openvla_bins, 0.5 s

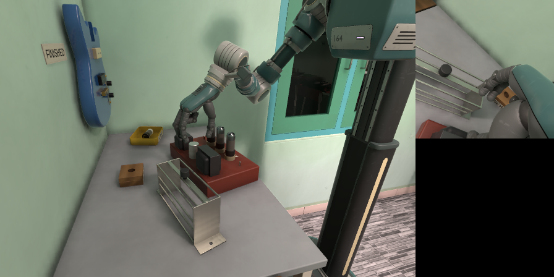R -30 -9 606, 0 92 40, -92 15 -36, 52, tips 15 13 124, 24 80 125, 7 80 125, -10 40 66, -21 39 60. Base. Camera 1220, 0 -92 -40

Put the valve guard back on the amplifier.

114 167 70 128 111 122 140 128 128 128 128 128 128 128 128 128 128 128 128 128 128 128 128 128 128
